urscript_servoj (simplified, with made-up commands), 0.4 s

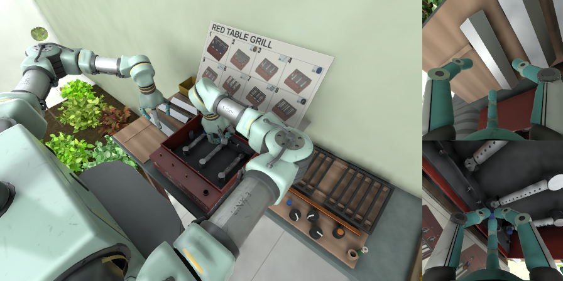R joints 84 4 -92 88 -142 104 112, 527 60 82, 24 0 -97, -48 87 -12, 10, tips 0 -14 146, 10 6 147, -11 6 146. L joints 91 62 -105 108 -121 92 16, 452 351 59, 0 0 -100, 100 -7 0, 80, tips 0 48 147, 42 -24 147, -42 -24 146. Torso joints 400. Base. Camera 147 -286 676, 44 47 -77, 67 -74 -7
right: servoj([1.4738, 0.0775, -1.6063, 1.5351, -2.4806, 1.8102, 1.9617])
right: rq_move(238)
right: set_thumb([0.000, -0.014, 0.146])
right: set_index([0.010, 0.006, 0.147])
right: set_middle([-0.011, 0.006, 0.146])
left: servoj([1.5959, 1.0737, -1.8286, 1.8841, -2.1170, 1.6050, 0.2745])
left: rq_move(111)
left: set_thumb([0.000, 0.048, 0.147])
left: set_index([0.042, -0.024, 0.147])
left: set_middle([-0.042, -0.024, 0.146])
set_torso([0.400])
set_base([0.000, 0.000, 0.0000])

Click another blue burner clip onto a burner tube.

right: servoj([1.4520, 0.0764, -1.6145, 1.5291, -2.4954, 1.7923, 1.9697])
right: rq_move(255)
right: set_thumb([0.000, -0.008, 0.143])
right: set_index([0.002, 0.001, 0.142])
right: set_middle([-0.004, 0.002, 0.142])
left: servoj([1.5955, 1.0741, -1.8286, 1.8834, -2.1165, 1.6044, 0.2736])
set_base([0.000, 0.000, 0.0001])
